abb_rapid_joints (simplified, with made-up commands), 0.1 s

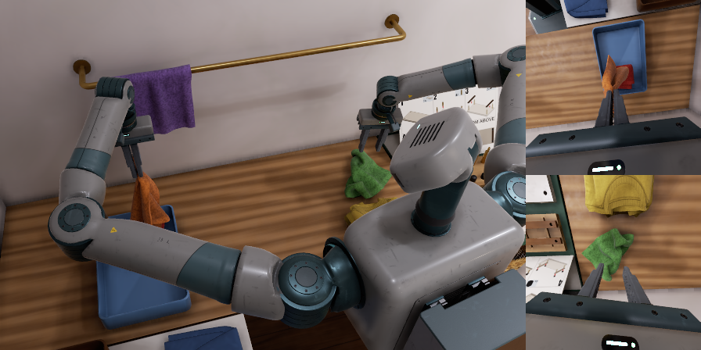R joints 104 49 -124 106 -95 62 -103, 615 -322 983, 14 -2 -99, 34 94 3, 46. L joints 97 54 -84 86 93 -101 22, 648 421 1165, 0 0 -100, 18 98 0, 4. Torso joints 808. Base. Camera -296 489 2099, 62 -29 -73, -42 -91 0
T_ROB_R: MoveAbsJ [104.3,49.2,-123.8,106.3,-95.3,61.8,-102.6], v10, fine, tool0;
T_ROB_R: g_MoveTo 45.6;
T_ROB_L: MoveAbsJ [96.8,54.1,-84.4,85.6,93.1,-101.1,21.9], v10, fine, tool0;
T_ROB_L: g_MoveTo 3.7;
Set_torso [807.8];
Set_base [0.0,0.0,0.0];

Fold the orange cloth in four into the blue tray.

T_ROB_L: MoveAbsJ [99.0,52.9,-83.1,88.2,95.2,-104.1,26.2], v200, fine, tool0;
T_ROB_L: g_MoveTo 1.2;
